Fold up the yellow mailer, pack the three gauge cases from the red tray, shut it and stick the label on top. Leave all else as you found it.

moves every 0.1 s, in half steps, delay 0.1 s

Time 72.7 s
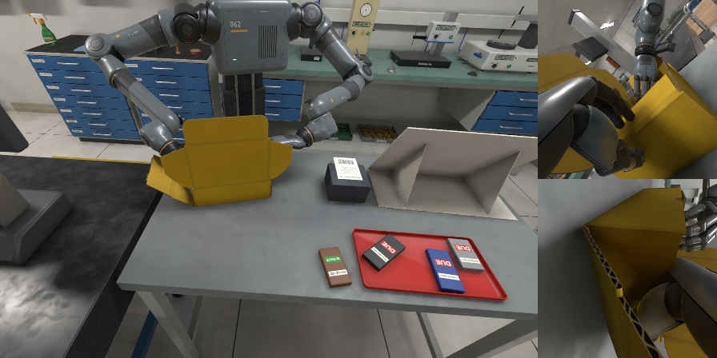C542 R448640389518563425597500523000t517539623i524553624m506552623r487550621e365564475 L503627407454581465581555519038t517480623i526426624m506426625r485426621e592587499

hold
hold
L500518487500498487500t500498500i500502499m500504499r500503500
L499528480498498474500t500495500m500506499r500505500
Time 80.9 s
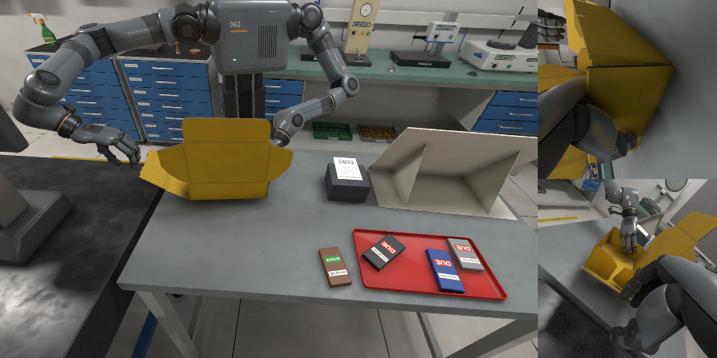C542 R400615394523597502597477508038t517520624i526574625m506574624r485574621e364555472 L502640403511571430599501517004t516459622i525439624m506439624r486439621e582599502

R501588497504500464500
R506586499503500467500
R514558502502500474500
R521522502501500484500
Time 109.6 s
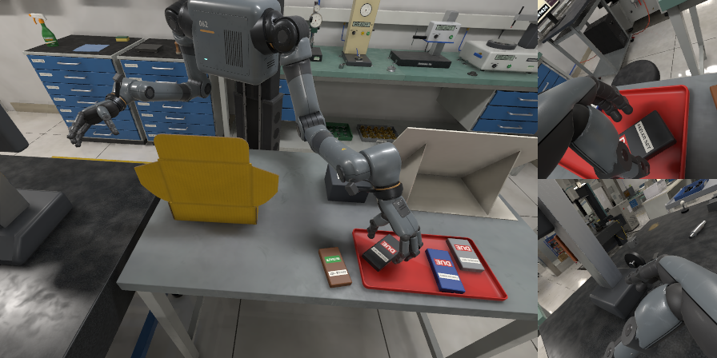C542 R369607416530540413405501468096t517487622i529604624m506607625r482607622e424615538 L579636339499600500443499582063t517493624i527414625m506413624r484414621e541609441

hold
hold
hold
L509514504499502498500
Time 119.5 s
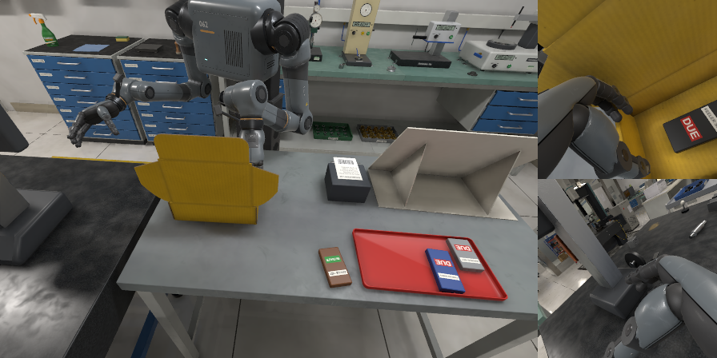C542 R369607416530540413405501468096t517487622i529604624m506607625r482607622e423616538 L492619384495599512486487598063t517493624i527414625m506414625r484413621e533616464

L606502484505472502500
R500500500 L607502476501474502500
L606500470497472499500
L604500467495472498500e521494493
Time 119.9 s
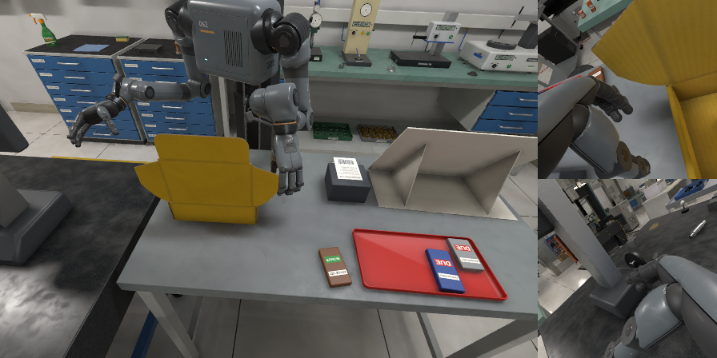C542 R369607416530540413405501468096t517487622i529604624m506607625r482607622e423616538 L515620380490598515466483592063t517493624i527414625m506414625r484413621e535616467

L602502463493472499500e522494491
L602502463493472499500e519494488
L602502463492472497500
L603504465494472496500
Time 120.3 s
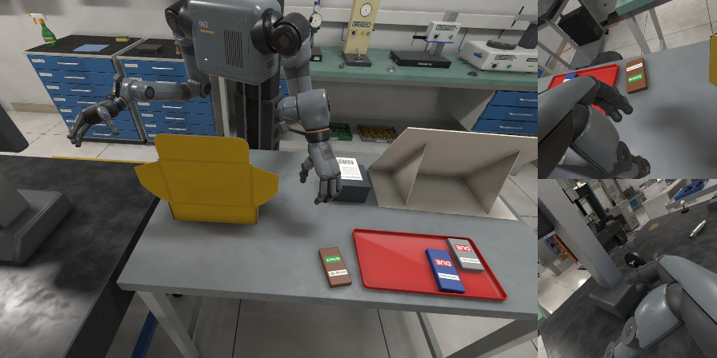C542 R369607416530540413405501468096t517487622i529604624m506607625r482607622e423616538 L538620372487599509447486584063t517493624i527414625m506414625r484413621e539615465

L606504466495472496500
L604504467495474496500
L604506467495474496500
L604506467495472496500e528486467
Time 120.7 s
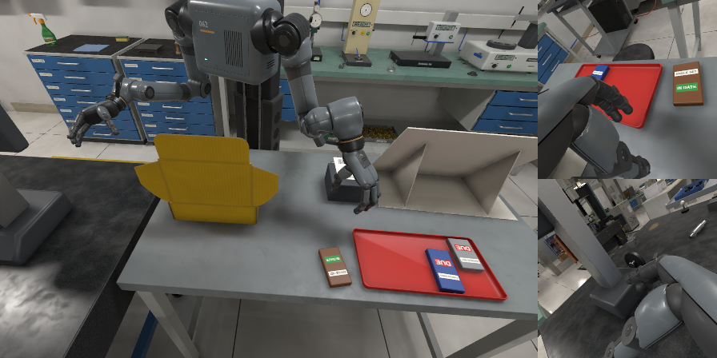C542 R369607416530540413405501468096t517487622i529604624m506607625r482607622e423615538 L561621364488599503431490572063t517493624i527414625m506414625r484413621e543613459

L604504467495472496500e529482465
L604506467495472496500e525480462
L604506467495472496500e525478460
L602506467497472495500e527476457
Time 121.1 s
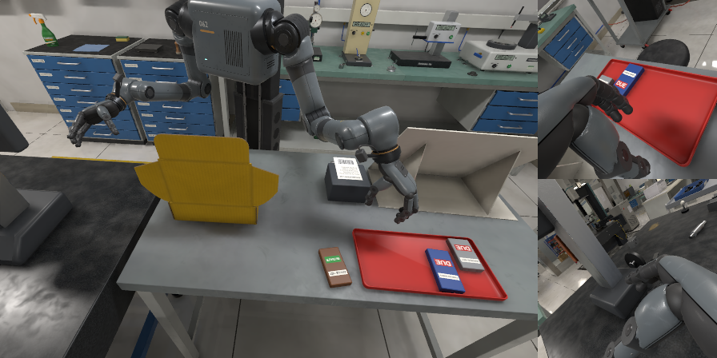C542 R369607416530540413405501468096t517487622i529604624m506607625r482607622e423615538 L581622358490599498419493558063t517493624i527414625m506414625r484413621e549609451

L598504468495474496500e526472455
L580504472496478497500
L558502481498484496500
L530500489498492496500
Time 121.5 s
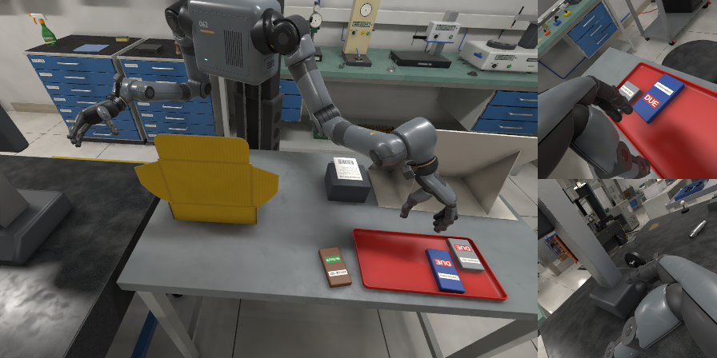C542 R369607416530540413405501468096t517487622i529604624m506607625r482607622e423616538 L605623350492600494408495539063t517493624i527414625m506414625r484413621e554604442

L510500497
hold
L500500500
hold
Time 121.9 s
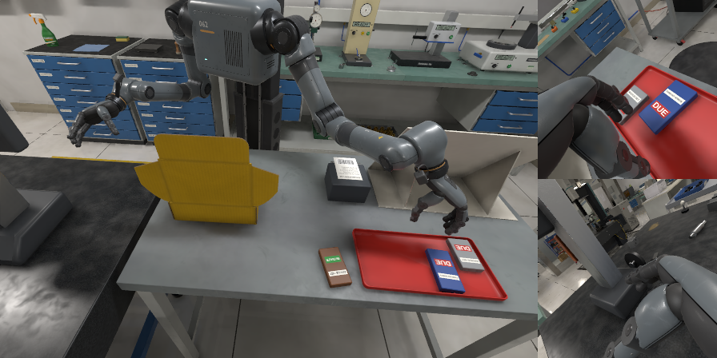C542 R369607416530540413405501468096t517487622i529604624m506607625r482607622e423616538 L609624349494600493407496536063t517493624i527414625m506414625r484413621e555602440

L511502495499496498500
L527506491499492498500
L554514483501486497500
L579522475501480497500
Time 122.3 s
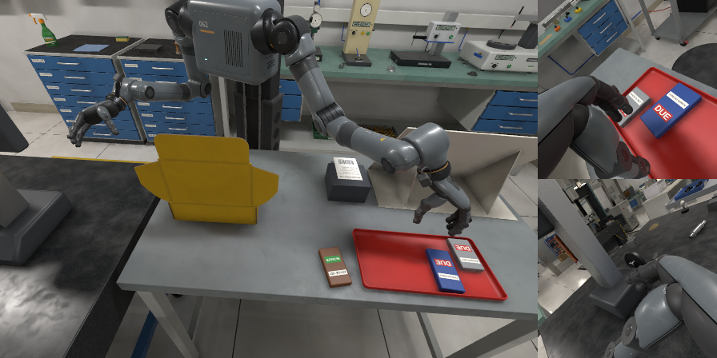C542 R369607416530540413405501468096t517487622i529604624m506607625r482607622e423616538 L612624348495600493406497533063t517493624i527414625m506414625r484413621e555601439

L594528472499478498500
L594532472498478496500
L572530479498482496500
L545526488498488496500
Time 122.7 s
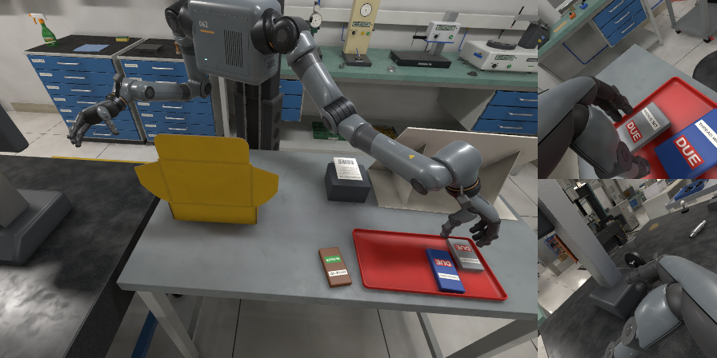C542 R369607416530540413405501468096t517487622i529604624m506607625r482607622e423616538 L630630342497600492402498518063t517493624i527414625m506414625r484413621e559590427

L521516493
L505506497499498498500
hold
hold
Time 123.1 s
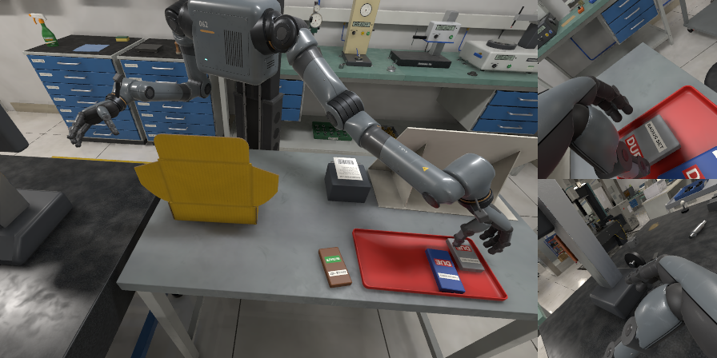C542 R369607416530540413405501468096t517487622i529604624m506607625r482607622e423616538 L636634340499600492401500513063t517493624i527414625m506414625r484413621e560584421

hold
L493508508502496499500
L488516515502494499500
L492522515
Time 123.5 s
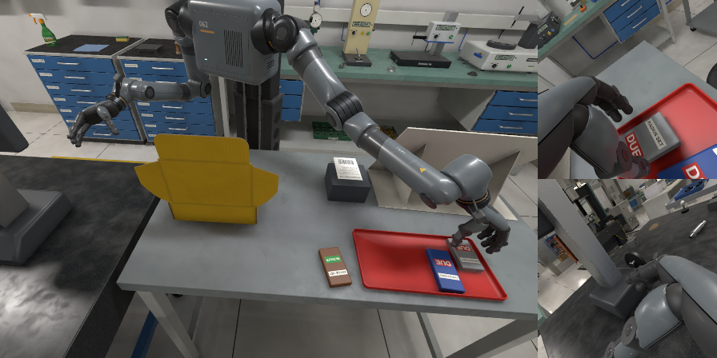C542 R369607416530540413405501468096t517487622i529604624m506607625r482607622e423616538 L635635341499600492401500511063t517493624i527414625m506414625r484413621e560585422

L498524510
L497522504
L496522500
L497518499
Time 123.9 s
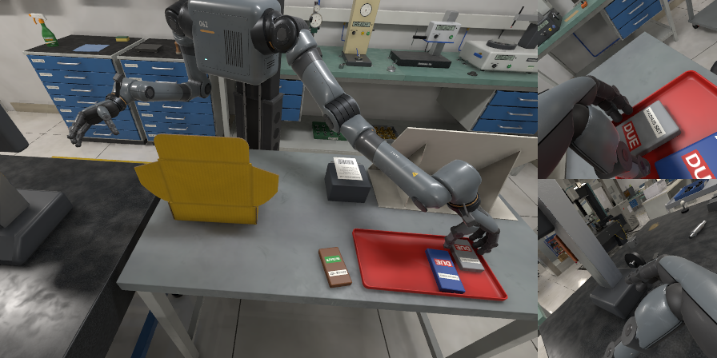C542 R369607416530540413405501468096t517487622i529604624m506607625r482607622e423616538 L635640343499600492401500510063t517493624i527414625m506414625r484413621e559588424

L500514500
hold
Lm500498500
L503506501
hold
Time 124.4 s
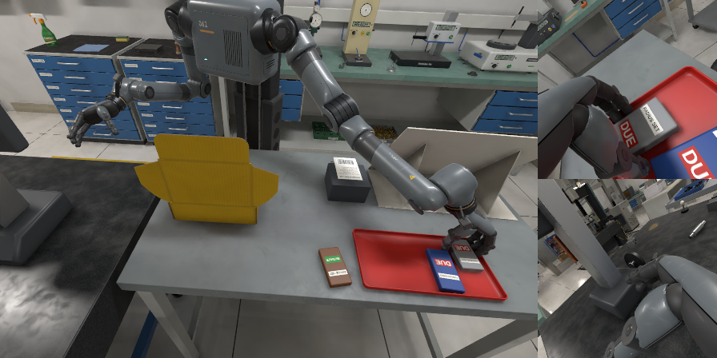C542 R368607417530540413405501468096t517487622i529604624m506607625r482607622e424616538 L634642343500600492401501510062t517493624i527414625m506415624r484413621e558588423

Lt500498500i500503500m500502501r500503500
L499506503t500492500i499508500m500508501r501508500
L498506501t500488500i499512500m500511501r501512500
Lt500489500i499510500m500505500r501510500
Lt500500499i500501500m500500499
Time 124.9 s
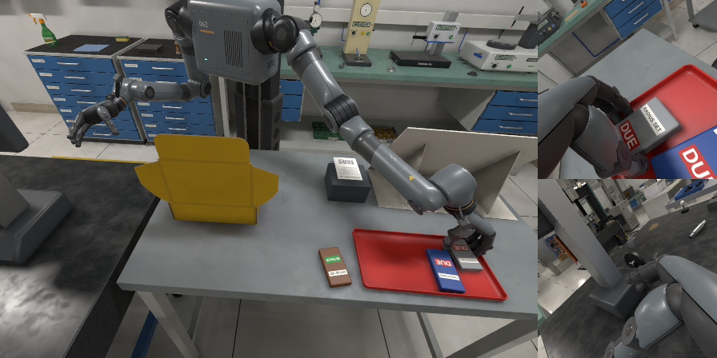C542 R369607416530540413405501468096t517487622i529604624m506607625r482607622e423616538 L634643343500600492401501510051t517488624i527420625m506421625r485421621e558589424

L497502499t501490499i500504499m500502499r500501500
L497500499t501479497i499509499m500505499r500502500
R500500500 L497484499t502472495i499514498m500507499r500503499
L500466500
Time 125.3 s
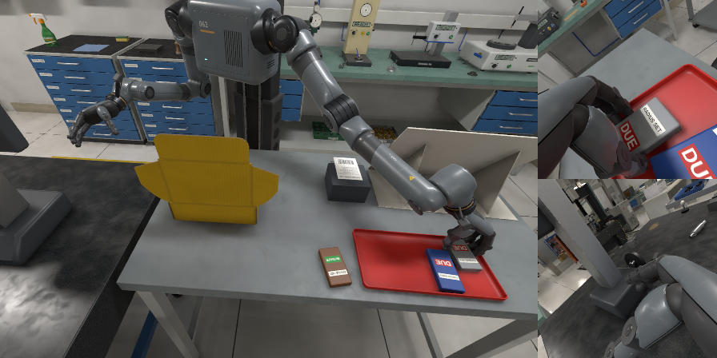C542 R369607416530540413405501468096t517487622i529604624m506607625r482607622e423616538 L634643343500600492401500510050t517488624i526421625m506422624r485424621e558589424

L498440501t502472495i499516497m500510498
L493426504500502500500
L469436509501508502500
L447456516503514501500
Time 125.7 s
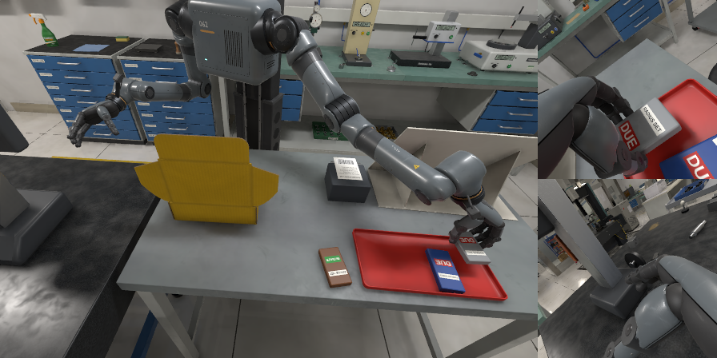C542 R369607416530540413405501468096t517487622i529604624m506607625r482607622e423616538 L633632343500600492401500511049t517487624i526422625m506423625r485424621e559589425

L447474516503514501500e495532539
L459488512501512502500
L480496508
R502500499
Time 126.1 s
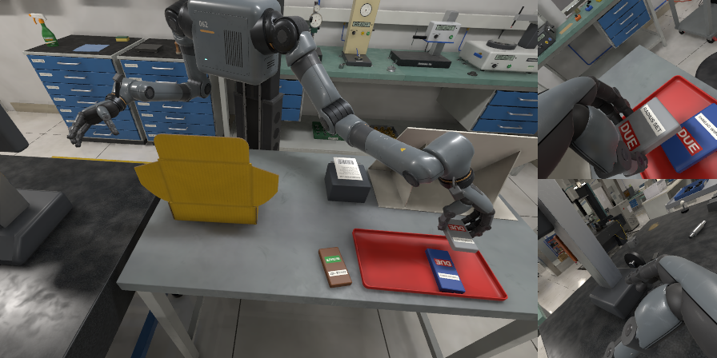C542 R369607416530540413405501468096t517487622i529604624m506607625r482607622e423616538 L623625346498600493402500520049t517487624i526422625m506423625r485424621e558596433

L500500500
hold
hold
hold
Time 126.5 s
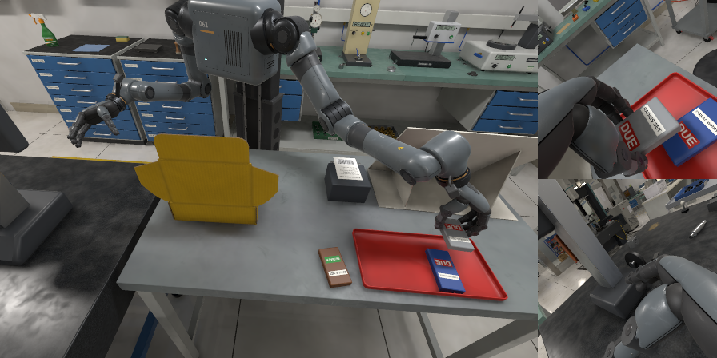C542 R369607416530540413405501468096t517487622i529604624m506607625r482607622e424616538 L622625347498600494402499521049t517487624i526422625m506423625r485424621e558596433

hold
L497498499
hold
R498500501 L497498499
hold
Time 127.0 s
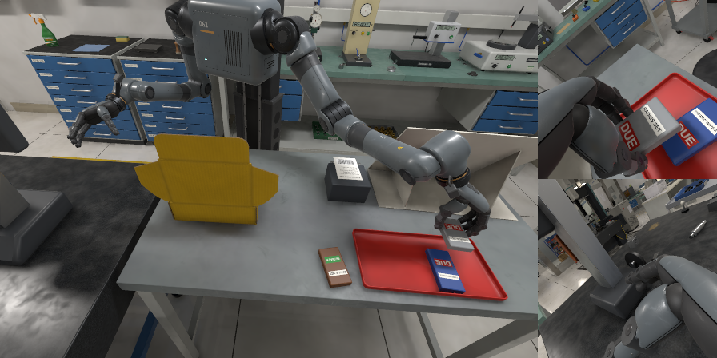C542 R369607416530540413405501468096t517487622i529604624m506607625r482607622e424616538 L622625347498600494402499521049t517487624i526422625m506423625r485424621e558596433

hold
L484498504500504500500
L463498510501510502500
L434496520504518503500
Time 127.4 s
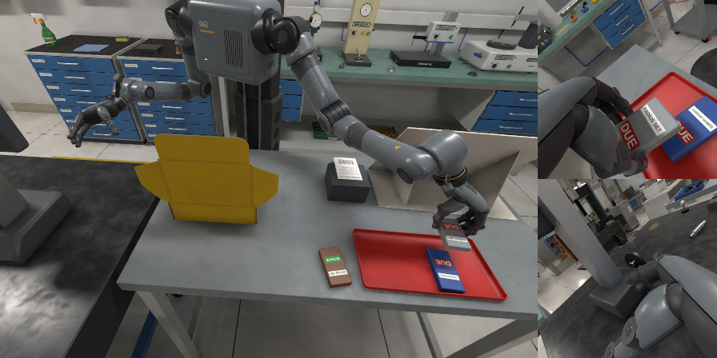C542 R369607416530540413405501468096t517487622i529604624m506607625r482607622e423616538 L621625347497600494402499522049t517487624i526422625m506423625r485424621e558597434

L412494525504524503500
L400494529504526503500
L397494531504528503500
L397494531504528503500
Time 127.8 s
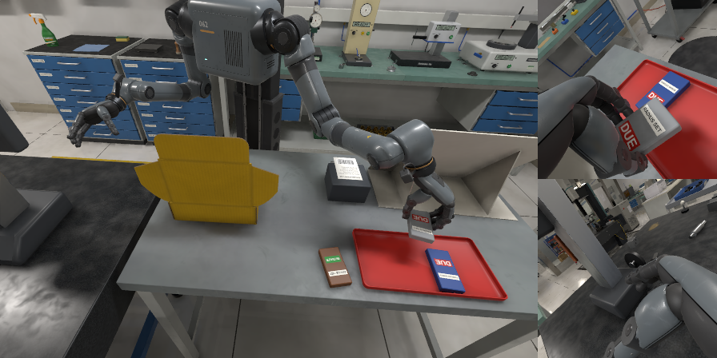C542 R369607416530540413405501468096t517487622i529604624m506607625r482607622e423616538 L601624353495600497408497539049t517487624i526422625m506423625r485424621e553605442

L397494531503528505500e478524545
L397494531503528505500e481520541
L397494531505528504500e479518538
L396494529505528504500
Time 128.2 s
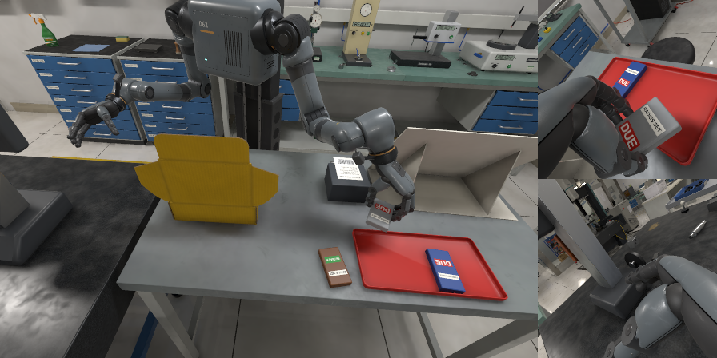C542 R369607416530540413405501468096t517487622i529604624m506607625r482607622e423616538 L581623359493600499417494556049t517487624i526422625m506423625r485424621e547611453

L396494529505528504500
R500500500 L396494529505528504500
L396494529505528504500
L397496531504528503500
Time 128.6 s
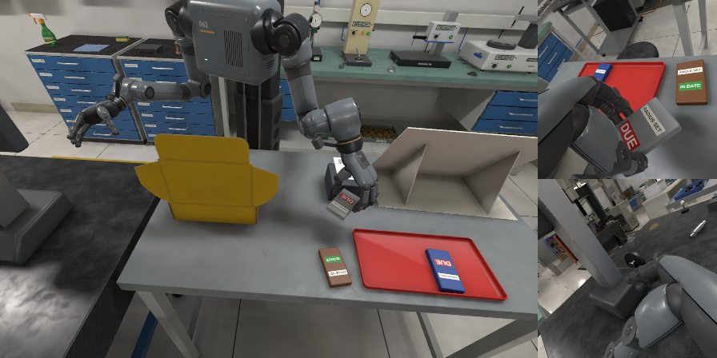C542 R369607416530540413405501468096t517487622i529604624m506607625r482607622e423616538 L558621366491599504430491571049t517487624i526422625m506423625r485424621e542614460

L395496532505528502500e486504521
L398496533506528504500
L398498533506528504500e490502512
L396500533508528503500e499500507
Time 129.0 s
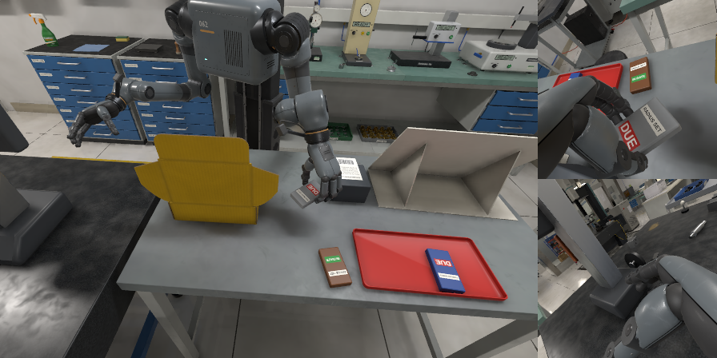C542 R369607416530540413405501468096t517487622i529604624m506607625r482607622e424616538 L533620374490599510449487585049t517487624i526422625m506423625r485424621e538615465

L398498533507528501500e498500501
L397498528504528503500e488504499
L395498523499528503500e485504497
L394498516495530503500
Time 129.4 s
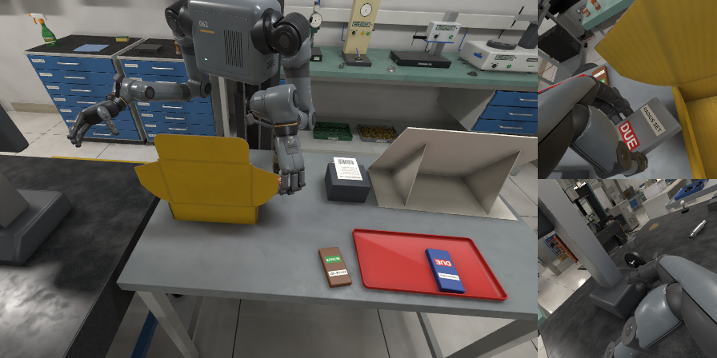C542 R369607416530540413405501468096t517487622i529604624m506607625r482607622e424616538 L511620380492599515468483593049t517487624i526422625m506423625r485424621e537615466

L395498509490530503500
L393498506486530503500
L392498504484528504500
L396500504485528506500
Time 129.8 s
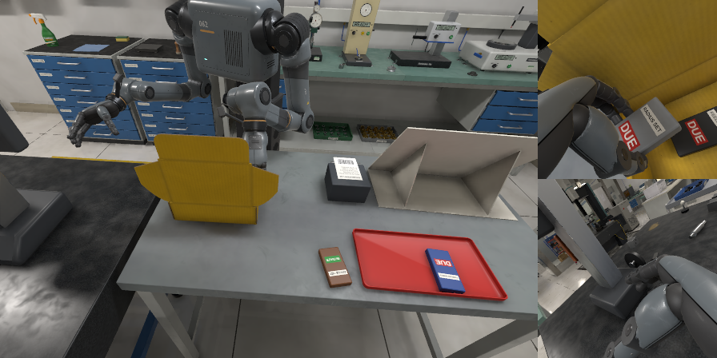C542 R369607416530540413405501468096t517487622i529604624m506607625r482607622e424615538 L488620382494599508490492599049t517487624i526422625m506423625r485424621e534616465

L405506504487526505500
L438530503492518502500
L475556499496508502500e519498515
L497572499
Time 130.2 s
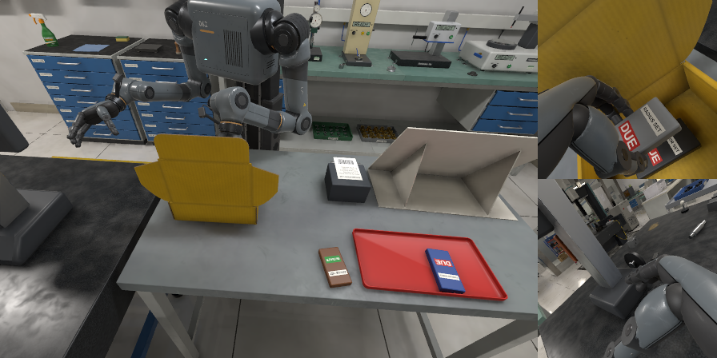C542 R368607416530540413405501468096t517487622i529604624m506607625r482607622e424615538 L471624383493600501506499600049t517487624i526422625m506423625r485424621e532616463

L502574499
L503556501
L501536502
L500518500
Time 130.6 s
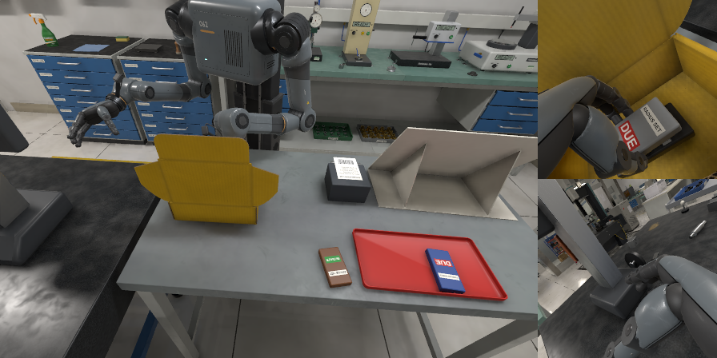C542 R369607416530540413405501468096t517487622i529604624m506607625r482607622e423616538 L471638383492600501506500600049t517487624i526422625m506423625r485424621e536616468

L500506500
hold
R500500500
Lt501479497i499512499m500507499r500502500
L500504500t500493500i500504500m500502500r500501500
Lt500501500i500499500m500499500r500499500
L500502500t500501500i500499500m500499500r500499500
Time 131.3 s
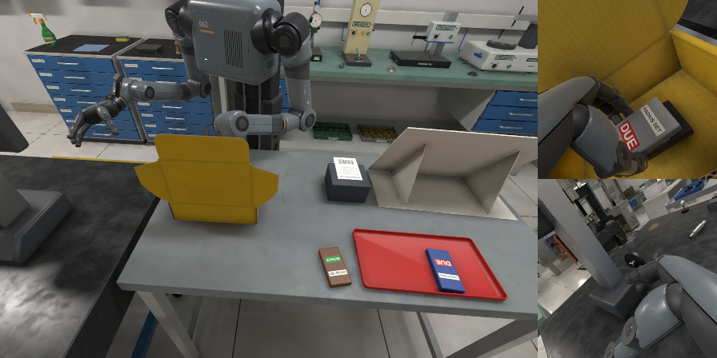C542 R369607416530540413405501468096t517487622i529604624m506607625r482607622e423616538 L471639383492600501506500600050t517488624i526421625m506422625r485424621e536616469

L500498500t500501500i500498500m500498500r500498500
L501480502t500502500i500498500m500498500r500497500
L501456502t500505500i501494500m500493500r499493500
L500434504i501494500m500493500r499492500
L503424505501500497500t500503500i500496500
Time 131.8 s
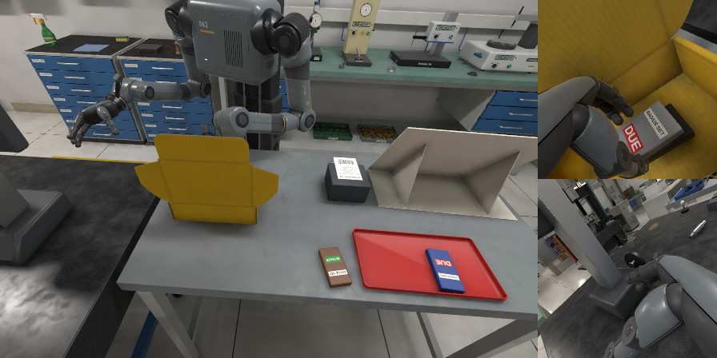C542 R369607416530540413405501468096t517487622i529604624m506607625r482607622e423616538 L471635383492600501506500600057t517491624i527418625m506419625r484420621e535616468

L521434502509492491500
L545452499515484486500t500499500
L574476496517476489500e496498479
R502500499 L600492493514470497500e514498506
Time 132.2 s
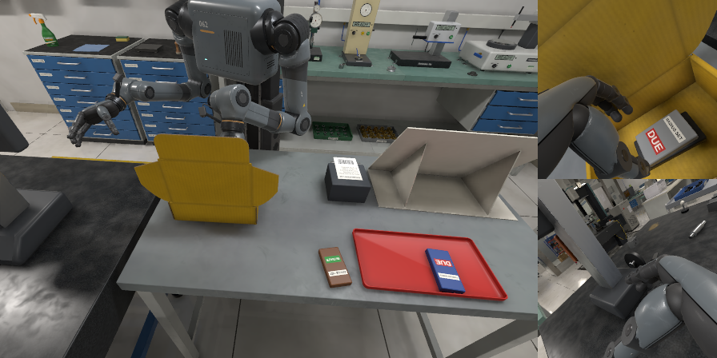C542 R369607416530540413405501468096t517487622i529604624m506607625r482607622e423616538 L476621384497600506500494600064t517494624i527414625m506413625r484414621e530617461

L612500494512468501500
L614502493510468502500
L610502486508470503500
L605502477505470502500
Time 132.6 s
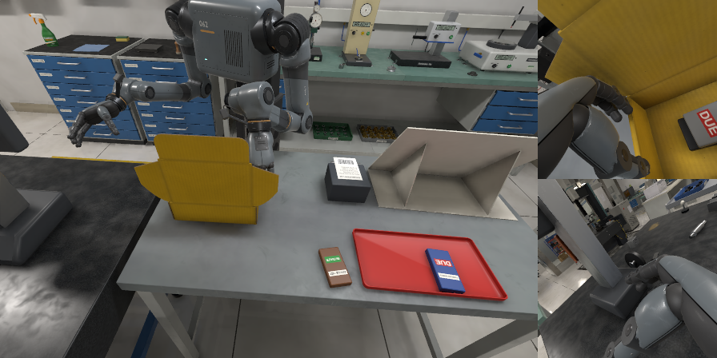C542 R369607416530540413405501468096t517487622i529604624m506607625r482607622e424616538 L495620383496599514480486597063t517493624i527414625m506413625r484414621e533616464

R498500501 L602502466500470500500
L600500458496470497500e519494484
L599500451495472498500e522494477
L598500450494472496500
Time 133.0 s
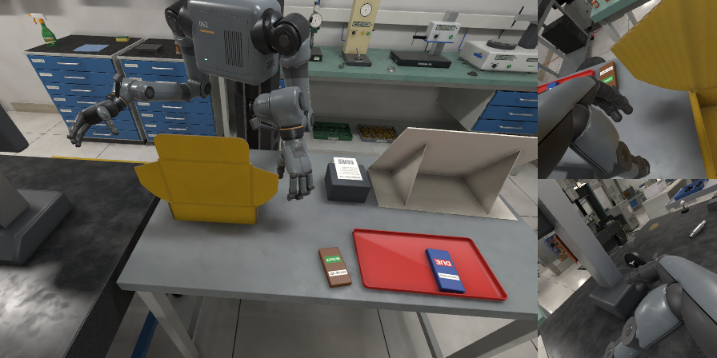C542 R369607416530540413405501468096t517487622i529604624m506607625r482607622e423616538 L521620376491599514456483588063t517493624i527414625m506413625r484414621e536616463

L598502450494472496500
L597502448494472496500
L598504450495470496500
L599504451495470494500
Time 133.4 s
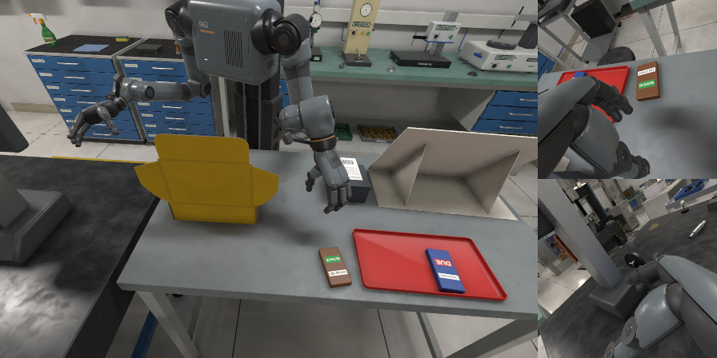C542 R369607416530540413405501468096t517487622i529604624m506607625r482607622e423616538 L542621364490599509438487578063t517493624i527414625m506413625r484414621e539614457

L600506453495472494500e525484465
L600508453495472496500e528480463
R502500499 L601506452495470496500
L600506453495470494500
